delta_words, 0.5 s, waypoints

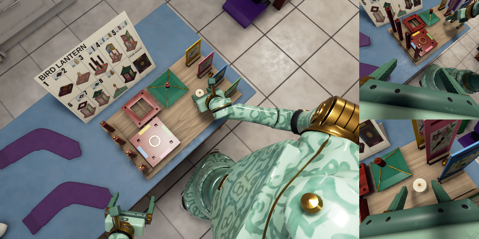R 94 995 339, -28 79 54, 89 0 46, 62. L -149 831 -79, 8 78 62, 99 -1 -12, 110. Base. Camera 1938, 0 98 22, 100 0 0

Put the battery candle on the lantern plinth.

R left 7 down 41 away 14 tipaway 0 L right 0 B500500500
